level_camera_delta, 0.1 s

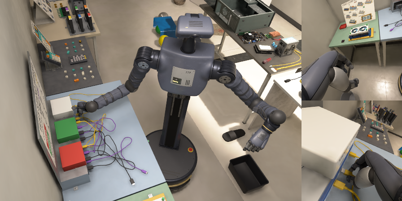R -423 1382 1114, -34 94 -6, -39 -8 92, 1, tips 13 36 124, 15 59 126, 7 45 63, -10 43 56, -22 42 51. L 566 1131 729, -16 98 12, 61 0 79, 16, tips 15 -25 124, 15 -70 125, 6 -43 74, -10 -40 66, -21 -39 60. Base. Camera 1423, 4 74 67, 100 -5 0

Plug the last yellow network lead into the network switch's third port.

R498500498500500500499t504519493i504480492m500499500r500500500l500500500 L499500500500500500501t500500500i500500500m500500500r500500500l500500500 B500500500
